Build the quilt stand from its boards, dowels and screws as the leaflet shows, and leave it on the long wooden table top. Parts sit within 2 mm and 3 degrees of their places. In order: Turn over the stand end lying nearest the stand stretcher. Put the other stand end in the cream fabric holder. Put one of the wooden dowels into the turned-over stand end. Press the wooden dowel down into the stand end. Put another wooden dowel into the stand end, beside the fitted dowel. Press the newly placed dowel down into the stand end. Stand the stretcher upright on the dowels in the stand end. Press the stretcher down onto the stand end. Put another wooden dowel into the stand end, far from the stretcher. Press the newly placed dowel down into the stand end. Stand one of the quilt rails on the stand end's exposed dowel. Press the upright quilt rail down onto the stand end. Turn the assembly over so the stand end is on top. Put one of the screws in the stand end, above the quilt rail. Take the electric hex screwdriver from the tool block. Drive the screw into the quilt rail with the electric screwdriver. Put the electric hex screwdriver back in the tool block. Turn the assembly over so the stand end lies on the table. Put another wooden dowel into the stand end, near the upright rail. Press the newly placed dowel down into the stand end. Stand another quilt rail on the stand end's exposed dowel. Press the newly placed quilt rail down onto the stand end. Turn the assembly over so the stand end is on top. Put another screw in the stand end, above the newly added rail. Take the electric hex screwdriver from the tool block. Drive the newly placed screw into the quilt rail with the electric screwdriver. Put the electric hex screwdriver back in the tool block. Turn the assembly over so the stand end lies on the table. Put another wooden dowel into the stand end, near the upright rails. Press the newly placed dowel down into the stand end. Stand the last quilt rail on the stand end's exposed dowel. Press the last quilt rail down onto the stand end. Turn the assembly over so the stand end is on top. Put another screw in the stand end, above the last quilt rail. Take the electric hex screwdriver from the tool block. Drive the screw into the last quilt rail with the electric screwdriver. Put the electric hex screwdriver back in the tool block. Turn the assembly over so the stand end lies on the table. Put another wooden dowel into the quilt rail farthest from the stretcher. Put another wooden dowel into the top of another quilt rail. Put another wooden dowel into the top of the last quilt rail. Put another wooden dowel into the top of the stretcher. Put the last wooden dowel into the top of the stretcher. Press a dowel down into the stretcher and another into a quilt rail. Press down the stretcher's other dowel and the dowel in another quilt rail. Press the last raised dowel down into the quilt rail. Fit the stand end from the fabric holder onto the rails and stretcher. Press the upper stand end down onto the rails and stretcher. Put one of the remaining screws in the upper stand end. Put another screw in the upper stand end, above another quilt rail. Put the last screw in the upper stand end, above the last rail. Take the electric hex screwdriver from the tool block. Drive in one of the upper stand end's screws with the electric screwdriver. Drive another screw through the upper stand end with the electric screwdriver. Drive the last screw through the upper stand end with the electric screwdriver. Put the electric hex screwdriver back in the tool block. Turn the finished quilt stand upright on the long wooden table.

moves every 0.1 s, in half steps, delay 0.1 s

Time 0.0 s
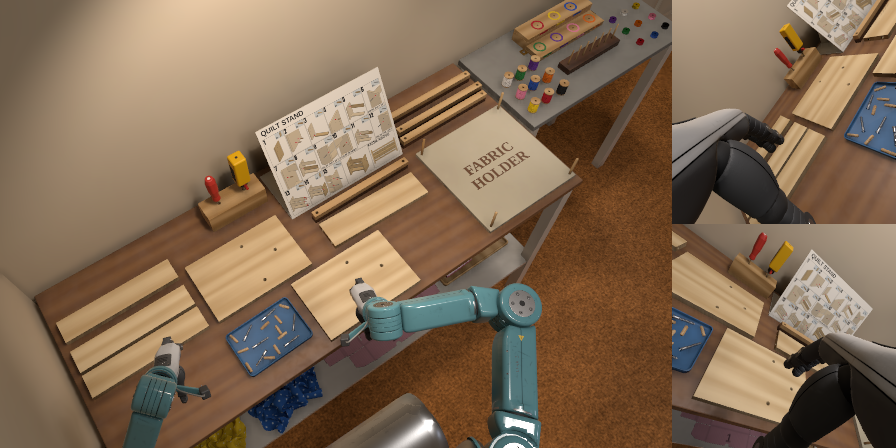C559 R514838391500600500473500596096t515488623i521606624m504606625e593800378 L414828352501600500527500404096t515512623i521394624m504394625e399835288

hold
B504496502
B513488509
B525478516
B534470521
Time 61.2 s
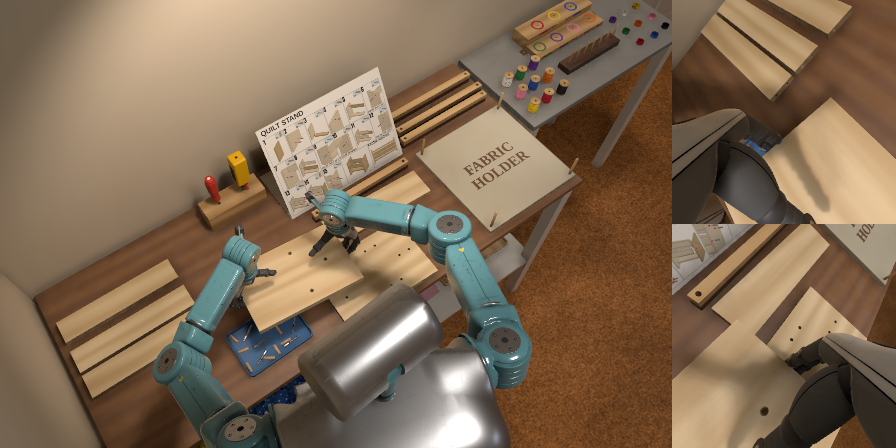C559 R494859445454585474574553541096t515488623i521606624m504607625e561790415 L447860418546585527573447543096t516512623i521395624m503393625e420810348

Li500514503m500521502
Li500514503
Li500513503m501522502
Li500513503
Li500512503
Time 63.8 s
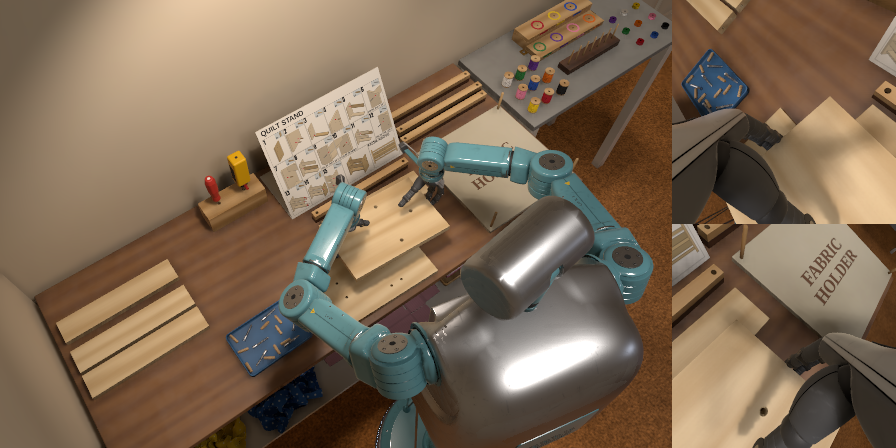C559 R560858487455585472572553544096t515488623i521606624m504606625e628790461 L514859459545585528571447546096t516512623i522393624m505392625e490810388

Lm500529501 B513428505
Rm500477501 Li499507502m500530501 B513428505
B513429505
B512430505
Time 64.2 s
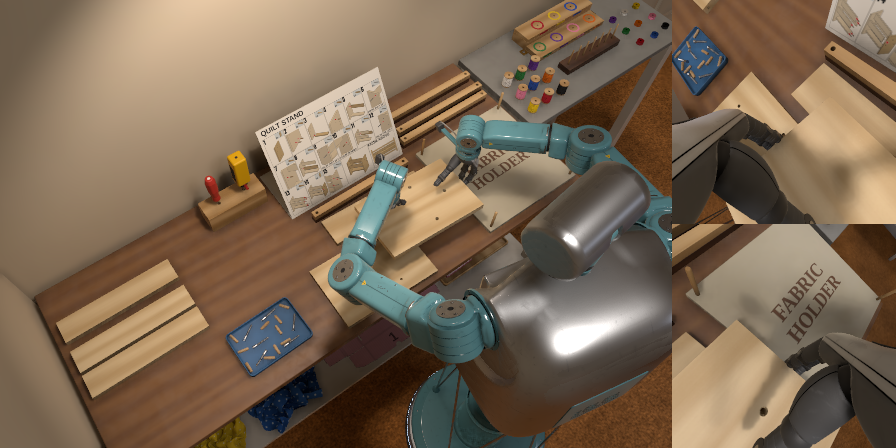C559 R585859505456585471572553545096t515488623i521606624m504606625e654790479 L539860475544585529571447547096t516512623i521393623m504392625e516810404

B512431505
B512432504
Li500506501m500531500 B512434504
B512437504
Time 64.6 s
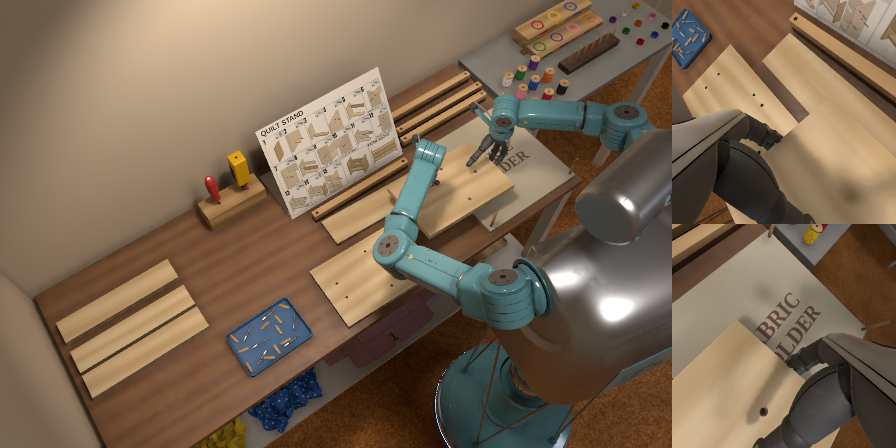C559 R608859521456585470571553546096t515488623i521606624m504606625e677790496 L563860491544585529570447548096t516512623i521393623m504392625e541810420

B511441504
Li500506501m500532500 B510444504
B509448504
Li500505501 B508452504
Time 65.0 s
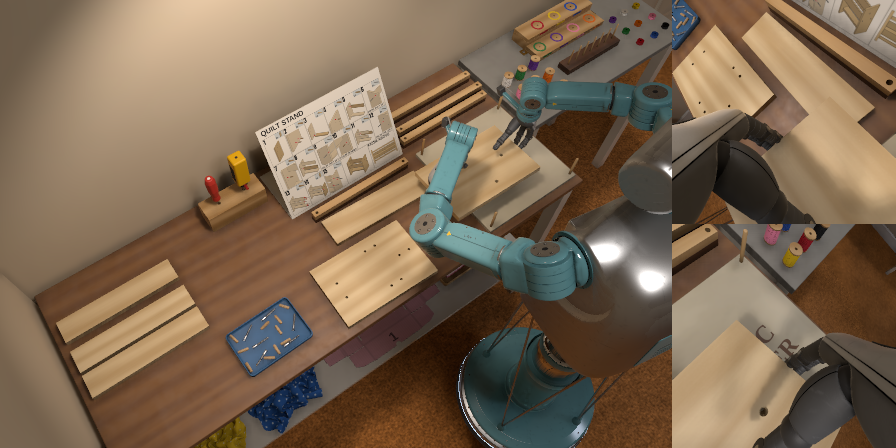C559 R629859537456585470570553547096t515488623i521606624m504607625e697790511 L585860506543585530569447549096t516512623i521393623m504392625e561810433

Li500505501 B508457503
Li500505501m501533500 B507462503
Ri499484504 Li500505501 B506467502
Li500505501 B505472502
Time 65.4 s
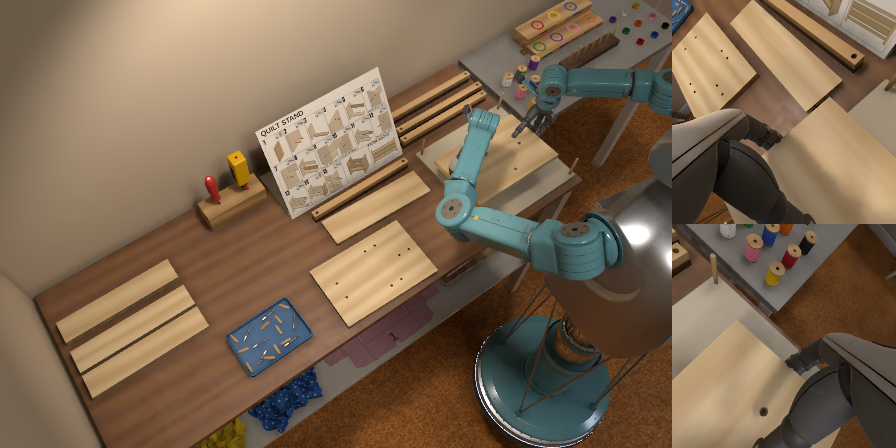C559 R641859546457585469570553548096t515488623i521606624m504607625e710790522 L597860515543585530569447550096t516512623i521393623m504392625e575810442

B504477501
Li500504501 B503483501
Rm500477502 Li500504501m500534500 B502489501
Ri500484503 Li500504501 B501495501
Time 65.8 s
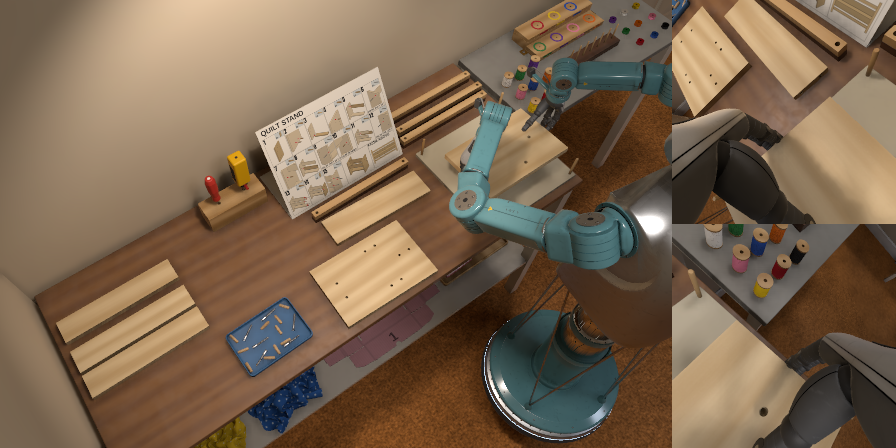C559 R646859550457585469570553548096t515488623i521605624m504606625e716790527 L602860519543585530569447550096t516512623i521393623m504392625e582810447

Ri500485503 Li500504501
Li500504501
Ri500486503 Li500504501m501535500
Ri500487503m501477501 Li500503501
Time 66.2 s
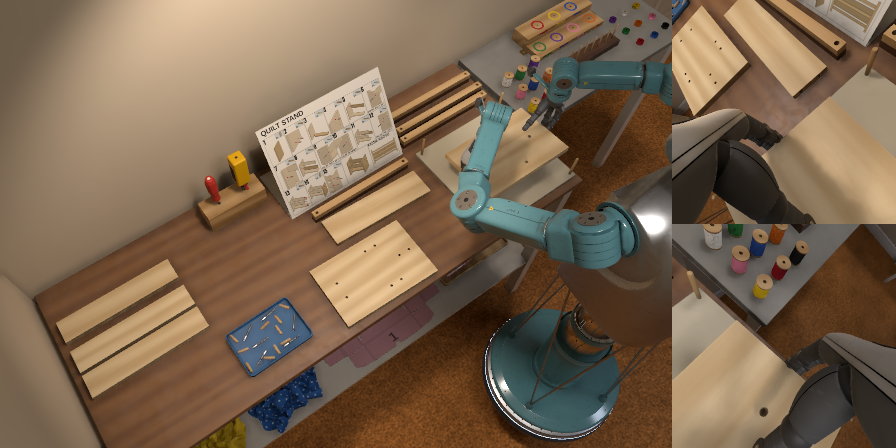C559 R646858550457585469570553548096t515488623i521605624m504607625e716790527 L602860518543585531569447550096t516512623i521393623m504392625e582810447

hold
Ri500488503
hold
Ri500489502
Ri500490502
Ri500490502 Li501503500
R472502478i500491502m500477501 L529498517509502491500
R474516478495496512500i500491502 L527512514
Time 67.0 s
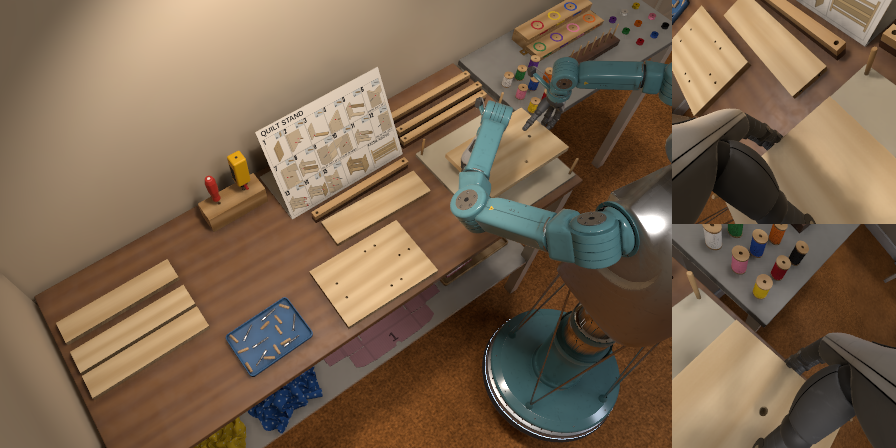C559 R646859550457585469570553548096t515488623i522606624m504607625e716790527 L602860519543585531569447550096t516512623i522392623m505392625e582811447

R476534478497496514500i500492502 L525528512511502493500
R478552478497498514500i500492502 L527546512510502497500i500503500m500535500
R480562478497498514500i500493502 L527558512510502497500i500502500
R480562478497498514500 L525558512510502495500
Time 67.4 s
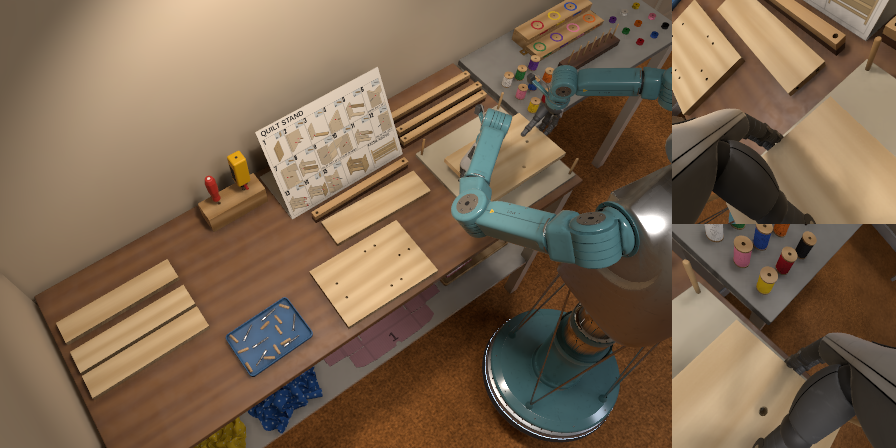C559 R647869550454584470568554549096t515488623i522606624m504607625e717795525 L603869518541585532570448549096t516512623i522393624m504393625e583814445

R478552478497498512500i500494501 L525548512
R476536480 L525532512508502495500i500501500
R476522480 L525520514
R476514480i499495501 L525512514
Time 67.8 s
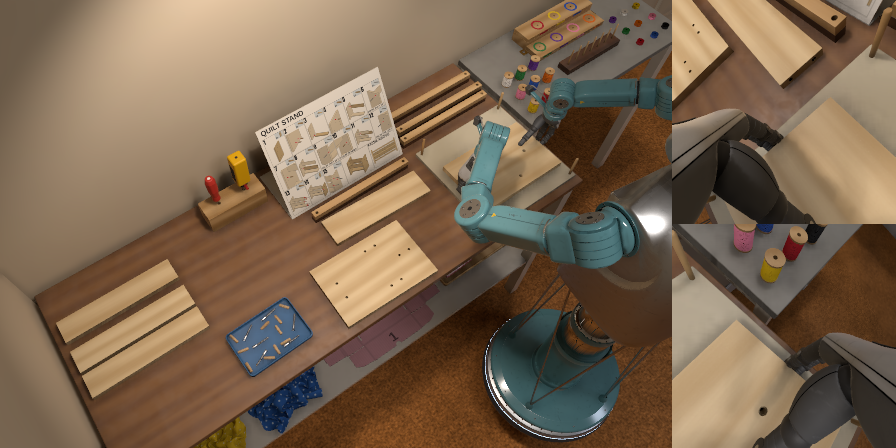C559 R647877550453583471567555550096t515488623i522606624m504607625e716799523 L603878518540585534571448547096t516512623i522393624m504394625e585817444

R474508480i499496501 L525506514i499500499
Rm500477501
Li500499499
Ri500497500 Li500499499
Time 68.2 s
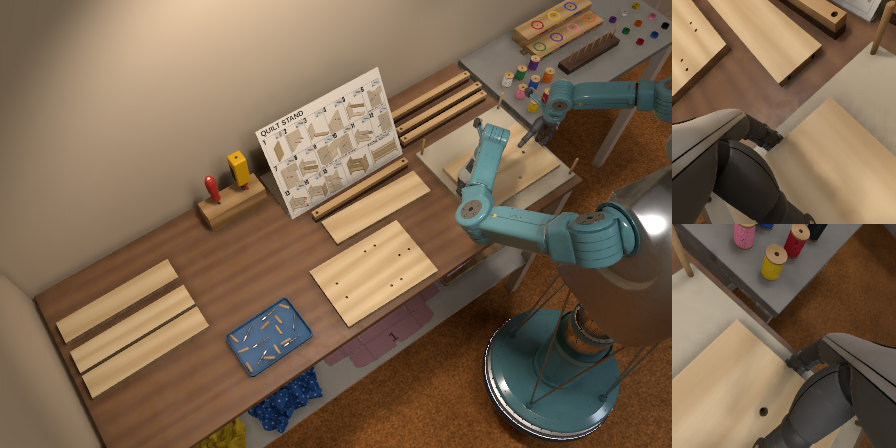C559 R647878550453584471567555550096t515488623i521606624m504606625e715800523 L603879518540585533571448548096t516512623i521393624m504394625e586818444

Li500499499
Ri500498500 L523498514i500498499
R483500485 L517498510
R495500494i501499500 L506498503
R502500500i501499500 L498498498i500497498
R506500504i501501499 L494498496i500498499m500528499
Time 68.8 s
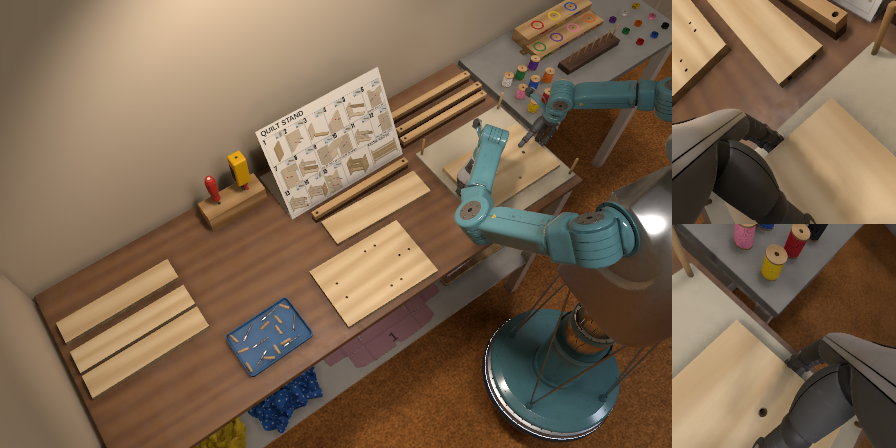C559 R648879550453583470566556550096t515488623i521604625m504603626e717800523 L601879517541585534571447547096t516512623i521395624m504401626e584818442

R506498504i500503498m500482501 L494496496i500499500
R506498504i500505498m500485501 L494496497m500515499
Ri500504498m500489500 L498496500m500510498
R498498498m500491500 Lm500505499
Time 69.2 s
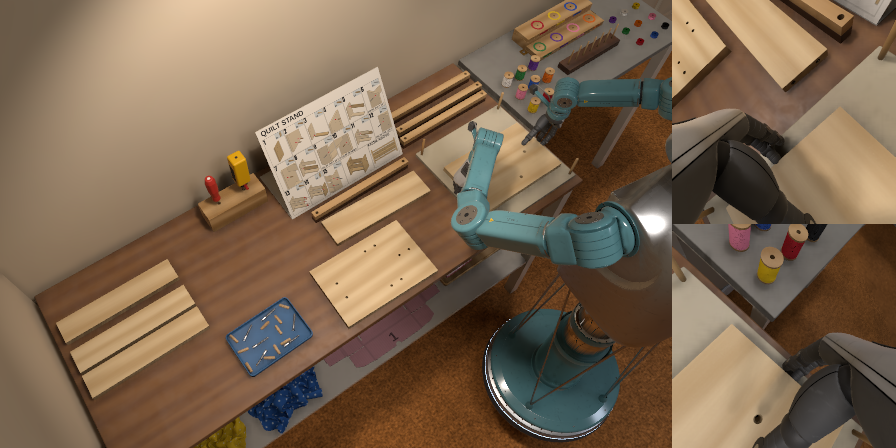C559 R650879552451582469565558549096t515488623i521603625m504595627e719800524 L599879516543583535570445546092t516512623i521395624m504415627e583818439

R496498498i500503499m500493500 Lm500499500
Rm500495500 L504500502m500495501
Rm501497500 Lm500493501
Rm501499500 Lm500495500
